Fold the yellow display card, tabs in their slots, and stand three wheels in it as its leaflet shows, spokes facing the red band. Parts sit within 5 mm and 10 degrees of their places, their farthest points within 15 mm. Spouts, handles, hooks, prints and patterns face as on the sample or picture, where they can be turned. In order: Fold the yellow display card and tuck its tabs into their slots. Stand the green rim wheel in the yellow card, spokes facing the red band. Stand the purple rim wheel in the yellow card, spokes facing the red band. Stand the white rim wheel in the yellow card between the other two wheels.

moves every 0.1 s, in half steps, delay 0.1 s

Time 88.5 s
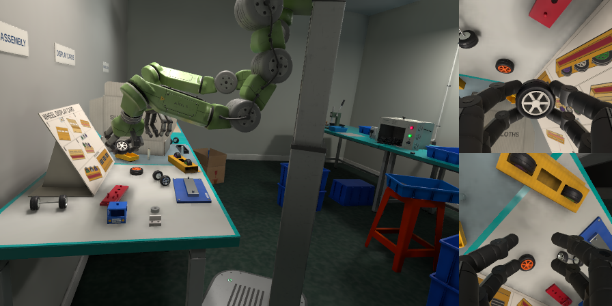C512 R428551544519596480583474450039t518472646i518527647m482528646r482472647e494493563 L415554484461572558418502443031t519523645i518476645m482479645r482521645e513518470

R480476465497544490500 L528518615531512522500i501544475m501540478r501459477
R480478465494544490500 L526524612530512520500i501545474m501540477r501459476
R481488467495542491500 L524526599526510518500i501545474m501540477r501459476
R487500468498536492500 L521524582522508515500i501545475m501540478r501459477
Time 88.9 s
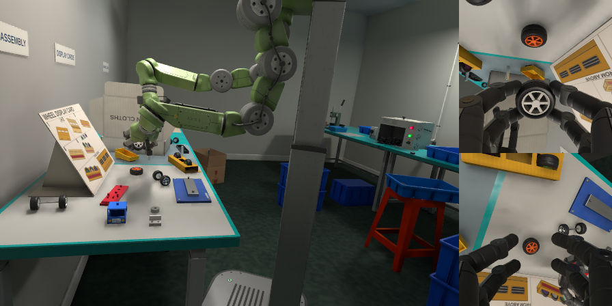C512 R424546536518594471559466427039t518472646i518527647m482528646r482472647e489492561 L420556509458551575413500451031t519523645i518476645m482479645r482521645e524520472

R495516471499526494500 L516520560518506511500i501544475m501540478r501459477
R500530472498516497500 L510512538511504508500i501545475m501540478r501459477
R506538478497508499500 L506506519i501545474m501540477r501459476
R507536484 L504502507502500503500i501545474m501540477r501459476
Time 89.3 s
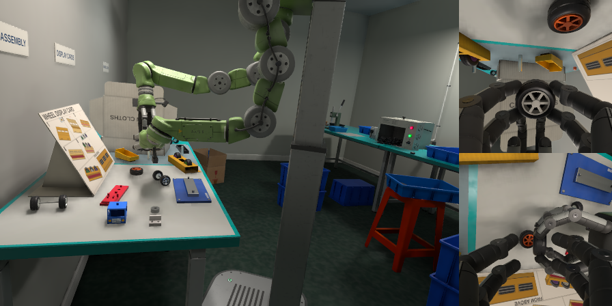C512 R421550529517593467541463417039t518472646i518527647m482528646r482472647e488494559 L424560523458538582411499455031t519523645i518476645m482479645r482521645e526521470

R508528491 L503500501501500502500i501545475m501540478r501459477
R506516494 Li501544475m502540478r501459477
R503506498 Li501545475m502540478r502459477
R503502501 L503500501i502545474m502540478r502459477
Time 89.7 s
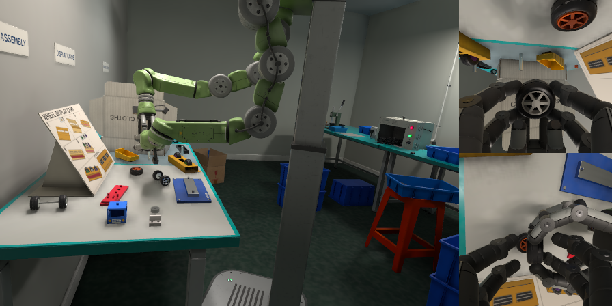C512 R422556526516593466540462416039t518472646i518527647m482528646r482472647e489497559 L424560524458537583411498455031t519523645i518476645m482479645r482521645e526521470

R503500501 Li502545474m502540478r502459477
Li502545475m502540478r502459477
Rt500502500i500497500m500498500r500503500 Li502545475m502540478r502459477
R503498501500502500500t500508500i500491500m500492500r500508500 Li502545474m502540477r502459476
R505500502502502499500t500511500i500488500m500488500r500512500 L503498501499502503500i502545474m502540478r502459477
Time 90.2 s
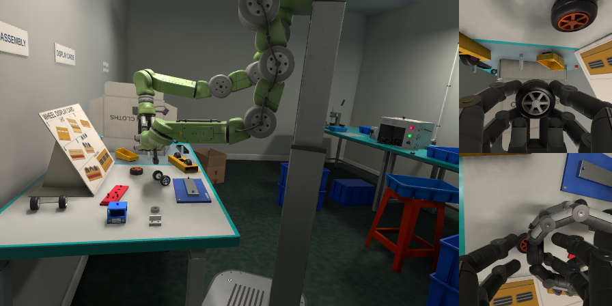C512 R422556526516593466540462416038t518473646i518527647m482527646r482473647e489497559 L424560524458537583411498455031t519523645i518476645m482479645r482521645e526521470

Ri500493500m500492500r500508500 Li502545474m502540478r502459477
Rt500508498i500487496m500487496r500513496 Li502545475m502540478r502459477
Rt500519492i500471486m500472487r500528486 Li502545475m502540478r502459477
Rt500529484i500458473m500460475r500541474 Li502545474m502540478r502459477
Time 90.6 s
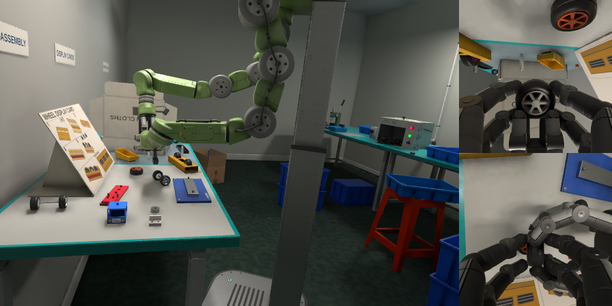C512 R423557526516593467539463416018t518483646i518517647m482517646r482483646e489498559 L424560524458537583410497456031t519523645i518476645m482479645r482521645e526521470

Rt500528484i500459473m500461475r500541474 Li502545474m502540478r502459477
Rt500527485i500461475m500463477r500539475 Li502545474m502540478r502459477
Rt500525486i500462476m500465478r500538477 Li502545474m502540478r502459477
Ri500463477m500465479r500537478 Li502545474m502540478r502459477
Rt500524487m500466479 L502500499i502545474m502540478r502459477
Ri500463478m500466480 Li502545474m502540478r502459477
Rr500536479 Li502545474m502540478r502459477
Li502545474m502540478r502459477
Li502545474m502540478r502459477
Li502545474m502540478r502459477
Lt499483494i501525490m501522491r501477491
Lt500501500i500501500m500501500r500499500
Li500499500m500499500r500501500
Lt500501500i500499500m500499500r500501500
Lt500501500i500499500m500499500r500501500
Lt500502500i500499500m500499500r500502500
Lt500510500i500492500m500490500r500511500
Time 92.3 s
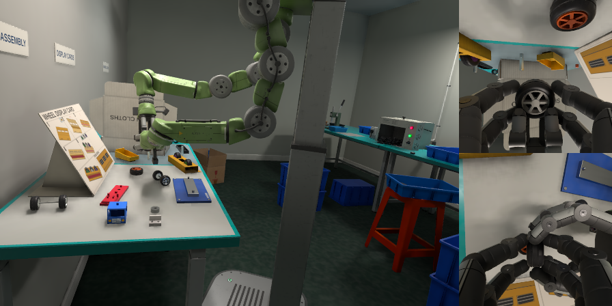C512 R423557526516593467539463416014t519485645i518515646m482514645r482484645e489498559 L424560524458537583410497456037t519526646i518473646m482476645r482524646e526521470

Lt499513501i500486501m500484501r500516501
L501500502t499509501i500490501
Lm500494501r500506501
Lr500501500
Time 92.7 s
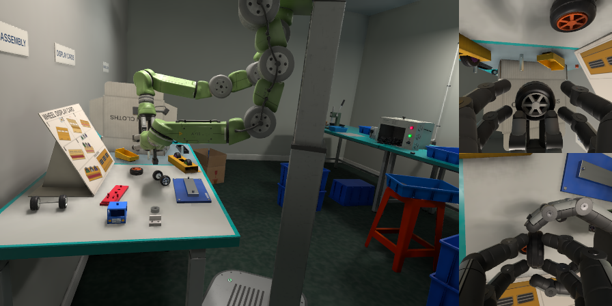C512 R423556526516593467539463416014t519485645i518515646m482514645r482484645e489497559 L424560524458537583410497456060t518538647i518462647m482461646r482539647e526521470

Lr500499500
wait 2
R501498502 L504498495
R499498507 L508498489
R501496513498496501500 L511496482
R505496520499488503500 L517496472
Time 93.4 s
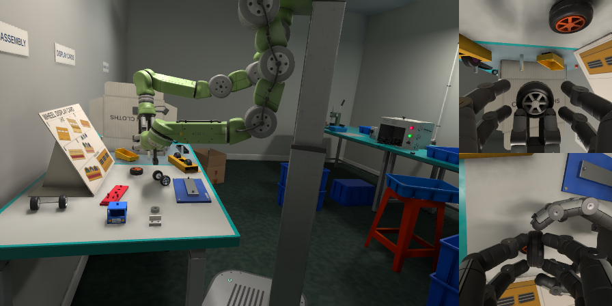C512 R422556527516593466540463416014t519485645i518515646m482514645r482484645e489497559 L424560522458537583410497456061t518538647i518462647m482461647r482538647e526521471

R512498530502474508500 L517496470
R525500536504458511500 L513496479
R539504540505442513500 L509498488
R551506542505426518500 L504498495
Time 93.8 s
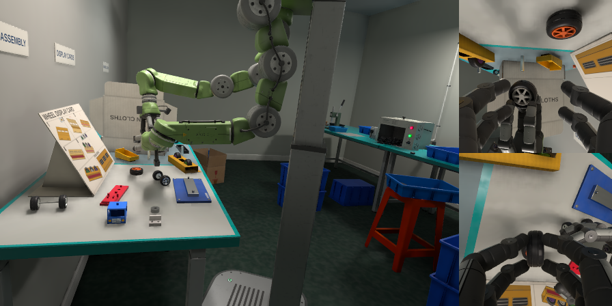C512 R426556534518594472561467428014t519485645i518515646m482514645r482484645e491497560 L427560517458537583410497456061t518538647i518461647m482461647r482538647e529521472

R558508545506416519500
R562510545507412521500
R562510545507412521500
R562510545507412521500e581502509 Le500498500
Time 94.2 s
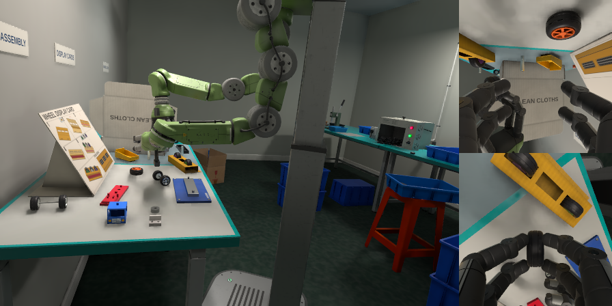C512 R438559544515598487596482478014t519485645i518515646m482514645r482484645e503499562 L427560516458537583410497456061t518538647i518461647m482461647r482538647e529521472

R560512544506416519500
R556516542505422518500
R547520535506434515500
R534522524504452511500
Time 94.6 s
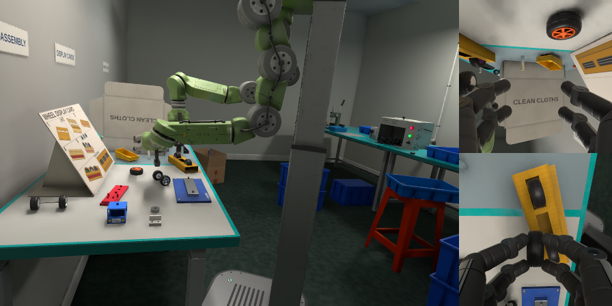C512 R450562554504600498593497536014t519485645i518515646m482514645r482484645e522501564 L427560516458537583410497456061t518538647i518461647m482461647r482538647e529520472

R522524515502470508500
R511520508502486503500i501464478m501467480r501536479
R504514503
hold
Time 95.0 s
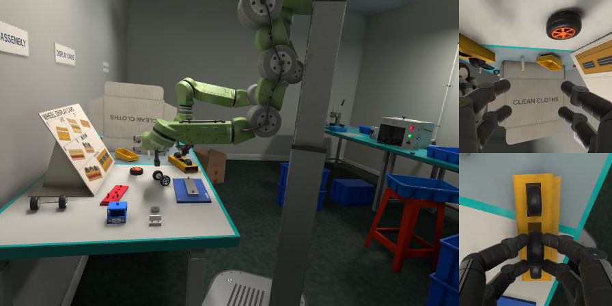C512 R454566557500600500584500554014t519485645i518515646m482514645r482484645e530503565 L427560516458537583410497456061t518538647i518461647m482461647r482538647e529520472

hold
hold
R502502499
R503508498
R503516498
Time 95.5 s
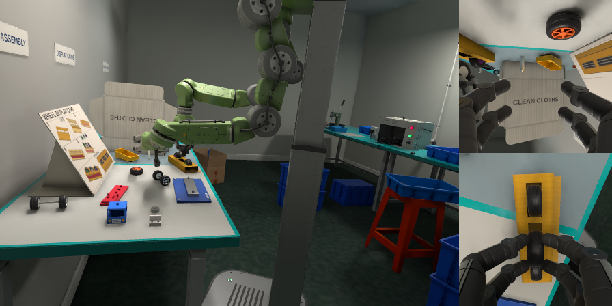C512 R453567557500600500584500554014t519485645i518515646m482514645r482484645e530503565 L427560516458537583410497456061t518538647i518461647m482461647r482538647e529520472

R502522499
R502524499
R502526499498500501500t499524487i501463477m501466480r501536479
R502524499
